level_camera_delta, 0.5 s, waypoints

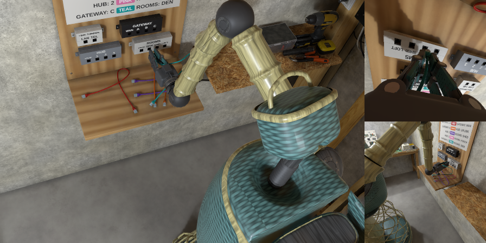R 27 1209 1154, -48 -5 87, -87 0 -49, 12. Base. Camera 2260, 10 82 56, 99 -12 0

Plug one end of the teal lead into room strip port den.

R494498519499500497488 B500500500
